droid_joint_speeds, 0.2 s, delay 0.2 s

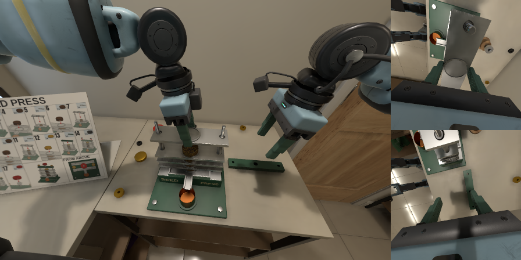R joints 136 45 -89 112 -69 89 -21, 445 -157 200, 0 17 -99, 100 -1 0, 68. L joints 150 25 -104 103 122 -75 162, 447 45 214, 0 -17 -98, 100 -1 0, 57. Torso joints 399. Base. Head 5 42. Camera 200 7 450, 74 7 -67, 9 -100 0

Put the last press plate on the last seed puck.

[0.00, 0.00, 0.00, 0.01, 0.00, 0.00, 0.01, 0.38, -0.11, 0.01, -0.07, 0.12, -0.15, 0.15, 0.07, 0.61, 0.000, 0.000, 0.000, 0.00, 0.00, 0.00]
